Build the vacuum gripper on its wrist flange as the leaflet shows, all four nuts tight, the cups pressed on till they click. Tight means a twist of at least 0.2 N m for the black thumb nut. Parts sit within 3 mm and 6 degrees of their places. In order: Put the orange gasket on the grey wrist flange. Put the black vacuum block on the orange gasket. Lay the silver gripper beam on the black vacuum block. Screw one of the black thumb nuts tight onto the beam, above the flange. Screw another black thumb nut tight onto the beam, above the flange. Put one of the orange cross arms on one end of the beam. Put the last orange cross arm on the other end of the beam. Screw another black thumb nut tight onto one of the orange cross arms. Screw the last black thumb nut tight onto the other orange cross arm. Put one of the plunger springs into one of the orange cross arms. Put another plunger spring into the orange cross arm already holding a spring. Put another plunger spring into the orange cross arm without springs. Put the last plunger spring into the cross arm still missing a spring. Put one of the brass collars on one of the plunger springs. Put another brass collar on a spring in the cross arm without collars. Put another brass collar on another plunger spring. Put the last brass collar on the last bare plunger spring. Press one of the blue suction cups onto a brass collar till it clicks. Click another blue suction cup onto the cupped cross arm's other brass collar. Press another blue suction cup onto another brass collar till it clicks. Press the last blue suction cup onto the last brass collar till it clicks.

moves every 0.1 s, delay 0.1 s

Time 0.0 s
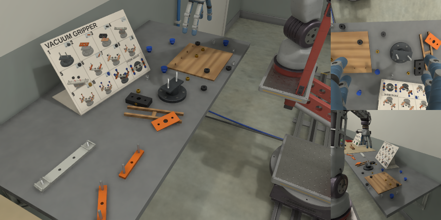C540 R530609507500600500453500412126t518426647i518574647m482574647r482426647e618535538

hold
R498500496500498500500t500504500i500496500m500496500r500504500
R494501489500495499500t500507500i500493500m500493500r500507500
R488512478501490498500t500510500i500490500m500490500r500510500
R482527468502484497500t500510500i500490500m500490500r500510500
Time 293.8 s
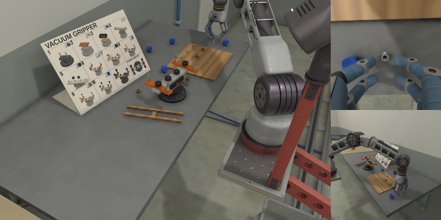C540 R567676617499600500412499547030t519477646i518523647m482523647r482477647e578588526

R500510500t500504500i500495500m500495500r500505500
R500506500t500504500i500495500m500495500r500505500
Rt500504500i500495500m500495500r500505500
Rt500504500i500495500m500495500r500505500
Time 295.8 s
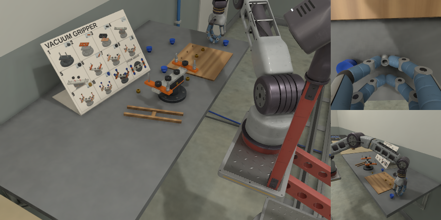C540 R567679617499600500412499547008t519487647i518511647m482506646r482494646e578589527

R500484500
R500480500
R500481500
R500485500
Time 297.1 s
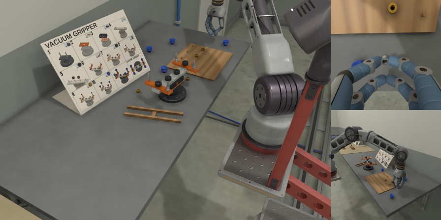C540 R562666610500600500411500546008t519487647i518511647m482506646r482494646e576577520

R468478452500497500500
R467478451499497500500
R467478451499497500500
R467479451499497500500
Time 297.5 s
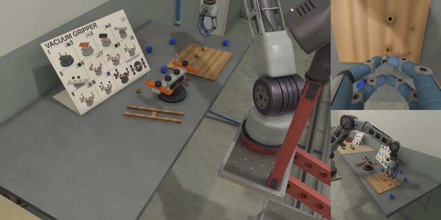C540 R549657590500600500409500542008t519487647i518511647m482506646r482494646e571560504

R466480451499497501500
R466482450499497501500
R466483450500497500500
R466485450500497500500
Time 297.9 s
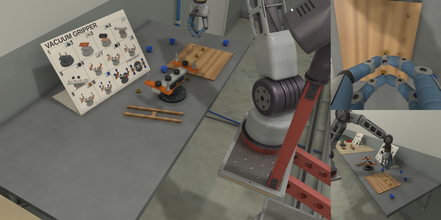C540 R536649571500600500408500538008t519487647i518511647m482506646r482494646e567548488

R466487449499497500500
R466490449499497500500
R465492449499497500500
R465494448499497500500
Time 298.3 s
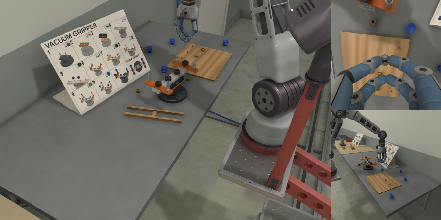C540 R520643547500600501406500534008t519487647i518511647m482506646r482494646e564540473

R465496448499497500500
R465497448499497501500
R464498449499497501500
R464500448500497500500
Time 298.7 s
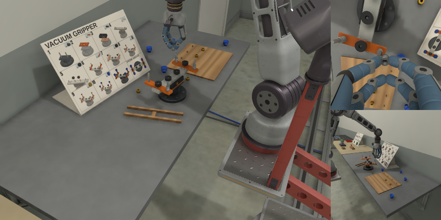C540 R506641524500600500404500529008t519487647i518511647m482506646r482494646e562537461

R465501448500497500500
R467500450499497501500
R469500454499497501500
R475500464
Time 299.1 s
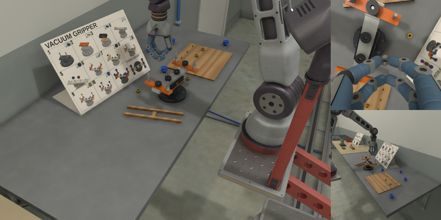C540 R491641502500600501403500525008t519487647i518511647m482506646r482494646e559535453

R483500475499498500500
R492500488
R497500496
hold
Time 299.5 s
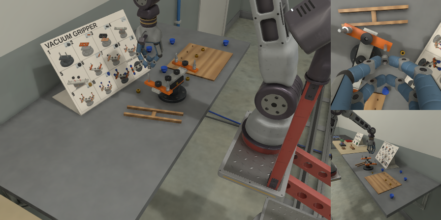C540 R484641491501600500403500523008t519487647i518511647m482506646r482494646e557535450

R500500500
R500500499
R499503496
R498505493
R499508494
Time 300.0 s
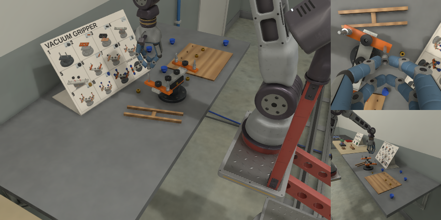C540 R483641490500600500403500522008t519487647i518511647m482506646r482494646e557535450

R500509497
R500508500
R500506500
R500507500
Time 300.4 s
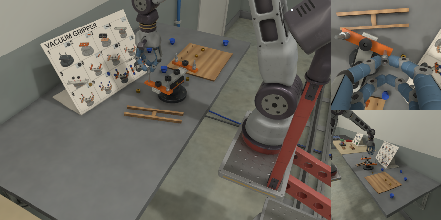C540 R483644489500600500403500522008t519487647i518511647m482506646r482494646e556536450

R500508500
R500511500
R500514500
R499516500
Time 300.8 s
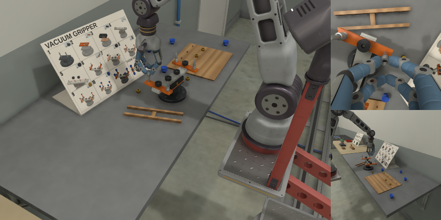C540 R483648489500600500403500522008t519487647i518511647m482506646r482494646e554537451

R500515500
R500511500
R500506500
R500503500
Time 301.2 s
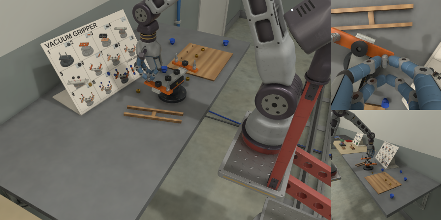C540 R483654489500600500403500523008t519487647i518511647m482506646r482494646e551538452

hold
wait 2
Rt500505498i500492497m500494497r500505497
R500500500500499500500t500501500i500499500m500499500r500501500
R500500500500500500500t500499500i500501500m500501500r500499500
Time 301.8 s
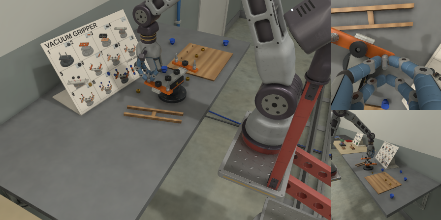C540 R483655489500600500403500523008t519487647i518511647m482506646r482494646e551538452

hold
R500498500t500499500i500501500m500501500r500499500
R500495500m500501500
R499487501t500495500i500505500m500505500r500495500
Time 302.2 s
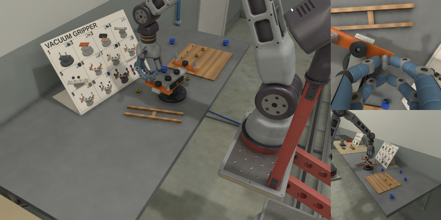C540 R483655489500600500403500523012t519485647i518513647m482507646r482492646e551538452

R496479505t500492499i500508499m500512500r500489500
R486474517t500490499i500510499m500515500r500485500
R476478530t500490500i500511500m500516501r500485501
R472501536t500491500i500511500m500513500r500487500
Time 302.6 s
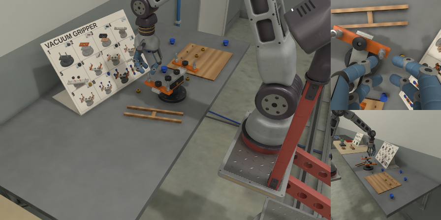C540 R480647492500600500403500522026t519477647i518519647m482517646r482484646e552537452

R474527532t500495500r500491500
R483548520t500498500i500504500m500505500
R494554507
R500547500
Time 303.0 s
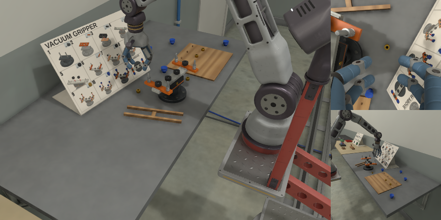C540 R470655504501600499403501522044t519469647i518530647m482529646r482471646e540546462

R501533499
R501517500
hold
hold
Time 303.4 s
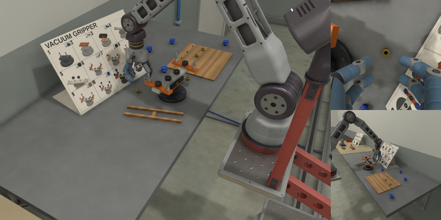C540 R470670504501600499403501523044t519469647i518530647m482530647r482470646e535550465

hold
R500508499t500504500i500496500m500497500r500503500
R500515499t500505500i500495500m500495500r500505500
R500519500t500505500i500495500
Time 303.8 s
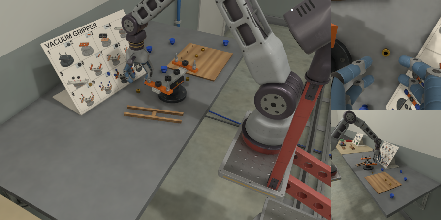C540 R470670504500600500403500523044t519470647i518530647m482530647r482470646e534551466

R499516500t500505500i500495500m500495500r500505500
R500515500t500505500i500495500m500495500r500504500
R500513500t500505500i500495500m500495500r500504500
R500509500t500505500i500495500m500495500r500504500
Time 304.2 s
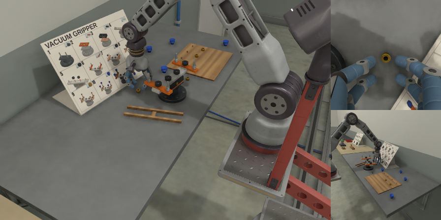C540 R470678504500600500403500523030t519477647i518523647m482524647r482476646e531553467

R500506500t500505500i500495500m500495500r500504500
R500503500t500505500i500495500m500495500r500504500
Rt500505500i500495500m500495500r500504500
Rt500505500i500495500m500495500r500504500
